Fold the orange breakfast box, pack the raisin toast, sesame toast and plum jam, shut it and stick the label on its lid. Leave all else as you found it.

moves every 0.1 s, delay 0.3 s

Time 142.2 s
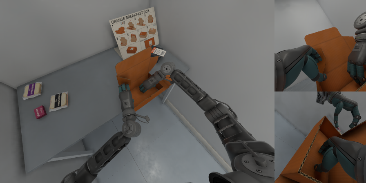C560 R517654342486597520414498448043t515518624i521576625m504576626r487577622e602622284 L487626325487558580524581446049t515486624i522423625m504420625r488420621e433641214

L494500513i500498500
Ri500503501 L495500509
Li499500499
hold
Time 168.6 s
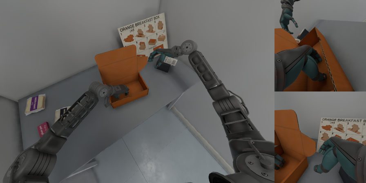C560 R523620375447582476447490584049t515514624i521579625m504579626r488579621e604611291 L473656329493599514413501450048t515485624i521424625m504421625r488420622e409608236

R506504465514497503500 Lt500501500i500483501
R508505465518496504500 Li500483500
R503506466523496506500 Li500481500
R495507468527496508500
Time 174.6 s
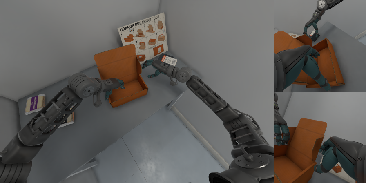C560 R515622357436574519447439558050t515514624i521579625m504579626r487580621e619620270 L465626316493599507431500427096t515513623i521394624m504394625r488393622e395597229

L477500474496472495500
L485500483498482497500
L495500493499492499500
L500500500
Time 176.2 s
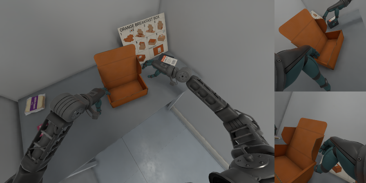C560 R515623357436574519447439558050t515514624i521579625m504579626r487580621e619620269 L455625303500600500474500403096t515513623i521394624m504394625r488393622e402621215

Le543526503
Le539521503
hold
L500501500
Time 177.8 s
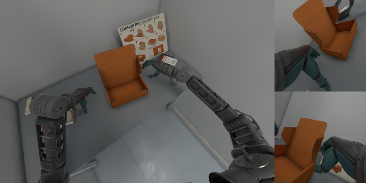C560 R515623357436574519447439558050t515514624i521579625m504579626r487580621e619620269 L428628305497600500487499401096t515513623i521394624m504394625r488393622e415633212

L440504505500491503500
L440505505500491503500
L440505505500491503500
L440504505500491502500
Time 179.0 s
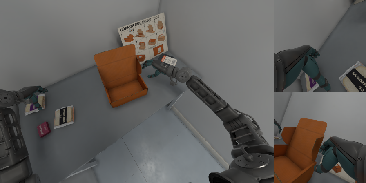C560 R515623357436574520447439558050t515514624i521579625m504579626r487580621e619620269 L355633312488599496524499403096t515513623i521394624m504394625r488393622e398617214

L456524505500493503500
L472539503500495502500
L488534501
L497516501
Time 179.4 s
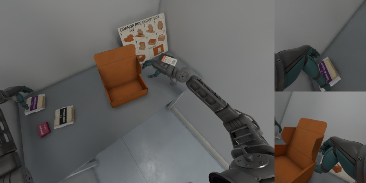C560 R515623357436574520447439558050t515514624i521579625m504579626r487580621e619620269 L333638314485599494535499406096t515513623i521394624m504394625r488393622e395608221

L500502501
hold
hold
hold
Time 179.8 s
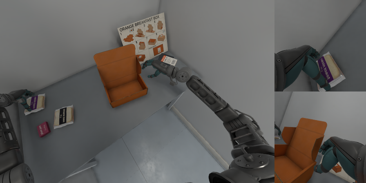C560 R515623357436574520447439558050t515514624i521579625m504579626r487580621e619620269 L330647314484599493537500407096t515513623i521394624m504394625r488393622e396608222

hold
hold
L500499501
hold
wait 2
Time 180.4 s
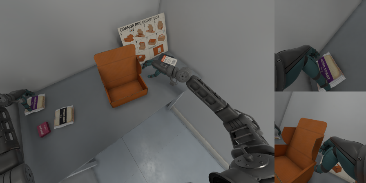C560 R515623357436574520447439558050t515514624i521579625m504579626r487580621e619620269 L330647314484599494537500407096t515513623i521394624m504394625r488393622e396608222

Li500499500
Lt500505498i500493497m500496498r500498499
Lt497514493i500485491m500488493r500492495
Lt500519488i500481486m500483488r500484490
Lt500517487i500485488m500484488r500482487
Lt500511490i500489489m500488490r500488491
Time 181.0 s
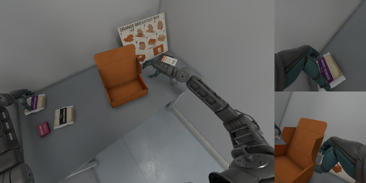C560 R515623357436574519447439558050t515514624i521579625m504579626r487580621e619620269 L330646315484599494537500407096t515515622i521391623m504392624r488392621e396608222

Lt500506494m500492494r500492493
Lr500495495
hold
L500505500t500493506i500512509m500511509r500512509
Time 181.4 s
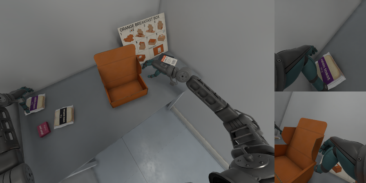C560 R515623357436574519447439558050t515514624i521579625m504579626r487580621e619620269 L330646315484599494537500407096t514535608i521372609m504373611r487374609e396608222

L500514500500501500500t500488509i500513510m500512510r500511510
L499523500i500513510m500513510r500512509
L499525500500501500500t500491506i500512508m500513508r500512508
L499521500500501501500i500512508m500513507r500513507
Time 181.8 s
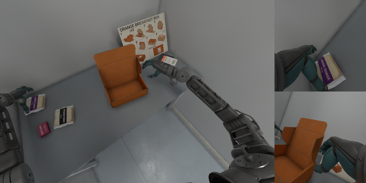C560 R515623357436574520447439558050t515514624i521579625m504579626r487580621e619620269 L330648315484599494537500407096t515533610i521376612m504375614r487376610e396608222

Lt500496502i500512506m500513504r500512505
L500505500t500496502i500513504m500513502r500512502
L500503498t500495503i500513503m500511501r500513501
Lt500492505m500514501r500512500
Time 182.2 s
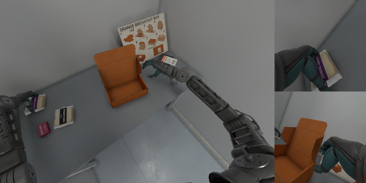C560 R515623357436574520447439558050t515514624i521579625m504579626r487580621e619620269 L329656315483598494536500407096t515522618i521390622m504390624r488391621e397609223

Lt500492505i501514501m500513501r500512500
Lt500486504i501513500m500511500r500505500
Lt500484503i501506500m500505500r500505500
Lt500491503m500505500
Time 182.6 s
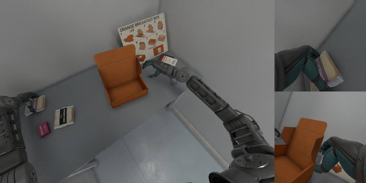C560 R515623357436574520447439558050t515514624i521579625m504579626r487580621e619620269 L329656315483598495535501407096t515518621i520401625m504404625r488406622e398609223

Lt500492503i500505501m500502500r500506500
Lt500492502i500507501m500503500
hold
hold
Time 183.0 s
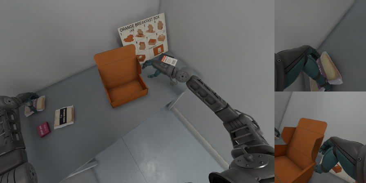C560 R515623357436574520447439558050t515514624i521579625m504579626r487580621e619620269 L329656315483598495536501407089t515511623i521406625m504409625r488410621e397609223

L501504498
hold
hold
hold
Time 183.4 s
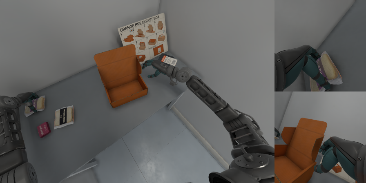C560 R515623357436574520447439558050t515514624i521579625m504579626r487580621e619620269 L329656315483598495536501407086t516510624i520408625m504409625r488413622e397609223

hold
hold
hold
hold
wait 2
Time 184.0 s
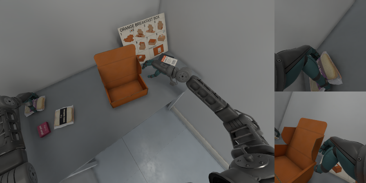C560 R515623357436574520447439558050t515514624i521579625m504579626r487580621e619620269 L329656315483598494536501407086t516510624i520408625m504409625r488413622e398609223

hold
hold
hold
hold
hold
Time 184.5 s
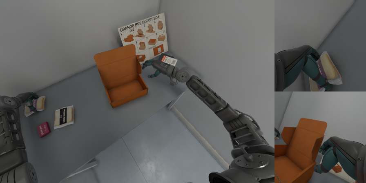C560 R515623357436574520447439558050t515514624i521579625m504579626r487580621e619620269 L329656315483598494536501407086t516510624i520408625m504409625r488413622e398609223

hold
hold
hold
hold
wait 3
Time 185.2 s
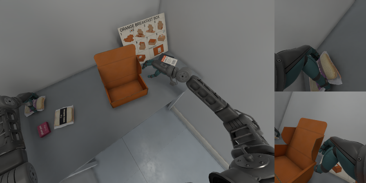C560 R515623357436574520447439558050t515514624i521579625m504579626r487580621e619620269 L329656315483598494536501407086t516510624i520409625m504409625r488413622e398609223

hold
L501493498
L501483498
L500470499
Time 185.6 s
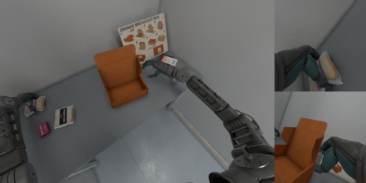C560 R515623357436574520447439558050t515514624i521579625m504579626r487580621e619620269 L329656315483598494536501407086t516510624i520409625m504409625r488413622e398609223

L501462499r500501500
L509454495t499495501i500503500m500502500r500502500
L519456489500501499500t499497501i500502500m500502500
L532469481500502498500t500499499i501500500r500497500
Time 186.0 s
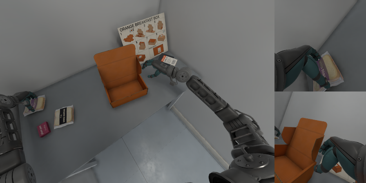C560 R515623357436574519446439558050t515514624i521579625m504579626r487580621e619620270 L329648315483598494536500407078t516505625i521412626m504411625r488415622e396608222

L526486484t500493499i500499500
L513498492
L502500500t500498500
Lt500500501i500503500m500502500
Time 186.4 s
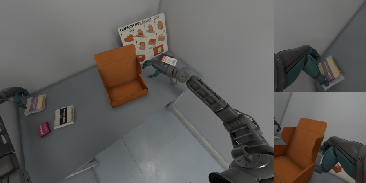C560 R515623357436574519447439558050t515514624i521579625m504579626r487580621e619620269 L338633310484599495534500406072t515501626i521414626m504413625r488415622e395613215

Lt500500499i500499500m499500500
Lt500495500i500501500m500501500
L500500500i500501500
Lt500501500i500499500m500499500
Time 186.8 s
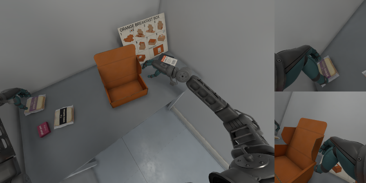C560 R515623357436574520447439558050t515514624i521579625m504579626r487580621e619620269 L339633309485599494534500406068t515497625i521414626m504414625r488413622e395613215

L499500499t500499500i501500500m500500499 B500500499
L498500496500499500500t500497500i500502500m500501500 B500500497
L496500492 B500500495
L493500489500498500500t500501500i500499500m500499501 B500500492
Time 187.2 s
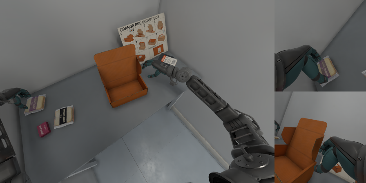C560 R515623357436574520447439558050t515514624i521579625m504579626r487580621e619620269 L339633309485599494534500406065t515494625i521414626m504414625r488413622e395613215

L491500485500498500500t500502499 B500500489
L489500483500497500500m500499500 B500500486
L488500480500497500500 B500500485
L487501477500496500500 B500500483
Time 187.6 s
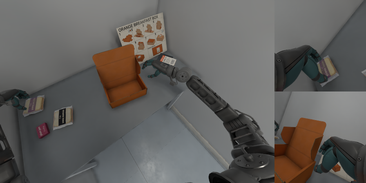C560 R515623357436574519447439558050t515514624i521579625m504579626r487580621e620620269 L337633306485599494536500407063t515492625i521415626m504414626r488413622e394614212

L486500474500496500500 B500500481
L486501472500496500500 B500500478
L485500470500495500500 B500500477
L485500469500495500500 B500500476
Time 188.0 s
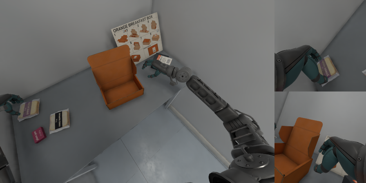C560 R515623357436574519447439558050t515514624i521579625m504579626r487580621e620620269 L332633297485599494540500408065t515493624i521414626m504414626r488413622e392615206

L484499467500495500500 B500500476
L485500466500495500500 B500500475
L486500465500495500500 B500500475
L487500466500495500500 B500500474
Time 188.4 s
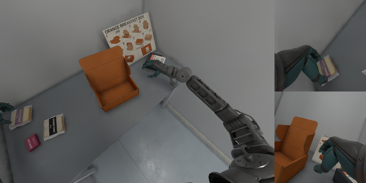C560 R515623357436574519447439558050t515514624i521579625m504579626r487580621e620620269 L326633285486599493546500411065t515493624i521414626m504414626r488413622e390616198

L487500466500495500500 B500500475
L487500467499495500500 B500500476
L488501468499495500500 B500500477
L490500469500495500500 B500500478
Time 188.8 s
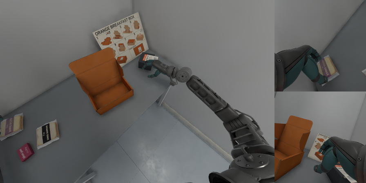C560 R515623357436574519447439558050t515514624i521579625m504579626r487580621e620620269 L321633271486599492552500415065t515493624i521414626m504414626r488413622e389618188

L492501471500496500500 B500500479
L493500474500496500500 B500500481
L493500477500497500500 B500500483
L494500480500497500500 B500500486
